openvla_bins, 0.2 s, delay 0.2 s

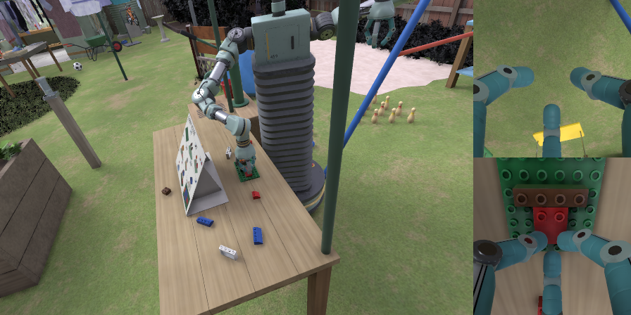R 55 58 1177, 16 78 60, 95 5 -32, 12, tips 0 -14 146, 12 7 146, -12 7 146. L 573 -473 1021, 16 78 60, -44 -49 75, 40, tips 0 28 147, 24 -14 147, -24 -14 147. Base. Camera 802, -16 -78 -60

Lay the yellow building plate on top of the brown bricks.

128 128 128 128 128 128 32 128 125 130 131 130 130 126 129 130 128 128 128 128 128 128 71 128 128 128 128 128 128 128 128 128 128 128 128
